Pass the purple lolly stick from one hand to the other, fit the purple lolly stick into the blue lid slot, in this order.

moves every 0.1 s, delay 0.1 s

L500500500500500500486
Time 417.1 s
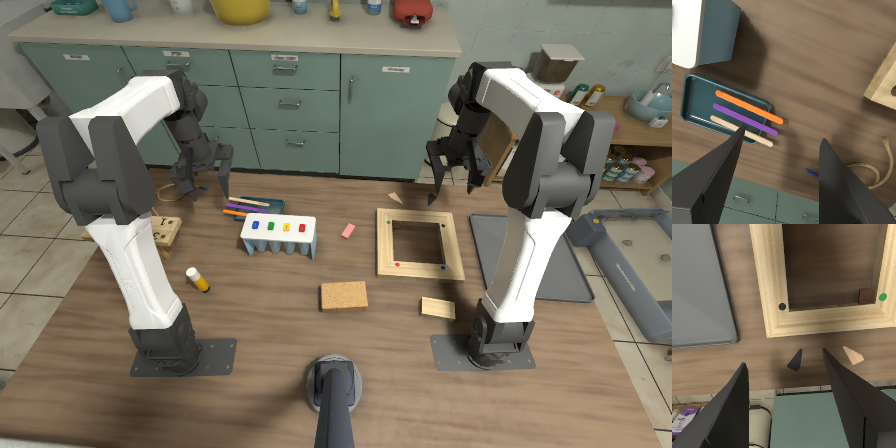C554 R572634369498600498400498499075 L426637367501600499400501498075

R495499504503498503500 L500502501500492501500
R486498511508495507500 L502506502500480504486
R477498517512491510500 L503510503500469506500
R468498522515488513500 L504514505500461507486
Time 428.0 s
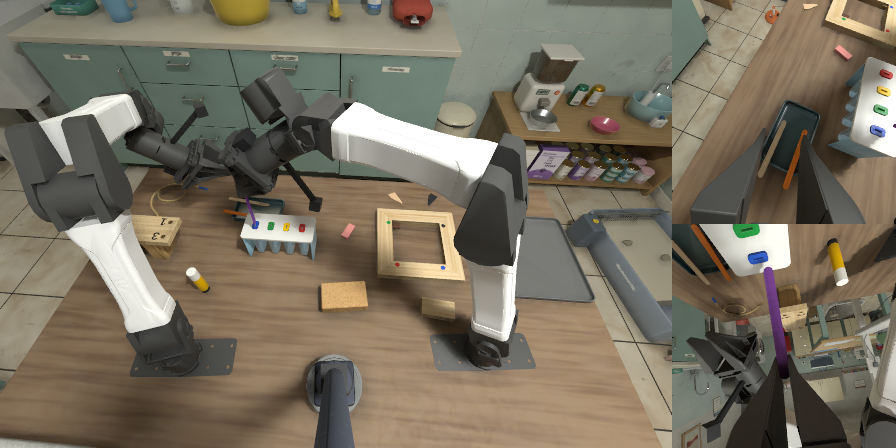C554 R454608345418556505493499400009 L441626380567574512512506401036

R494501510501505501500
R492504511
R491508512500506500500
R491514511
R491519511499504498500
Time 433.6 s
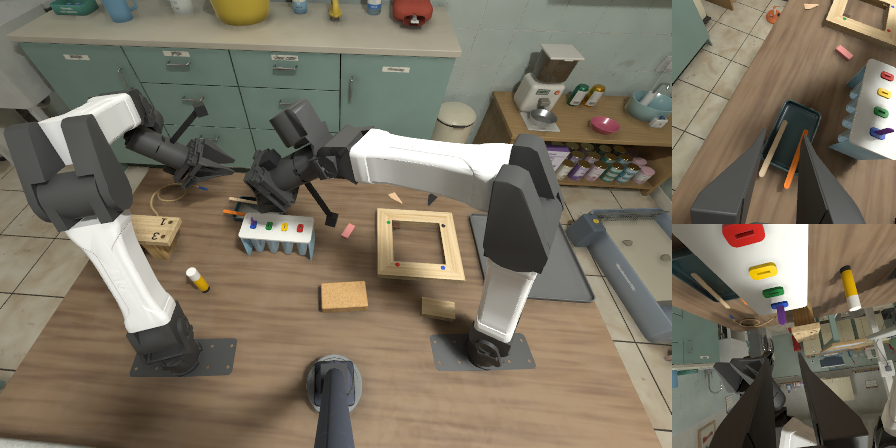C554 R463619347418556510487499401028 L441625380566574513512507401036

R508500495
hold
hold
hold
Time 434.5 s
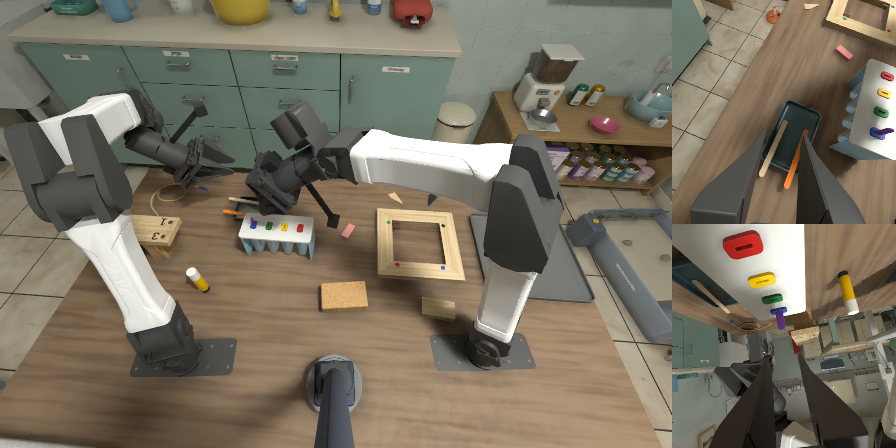C554 R463620347419557510487498401028 L441625380566574513512507401036

done
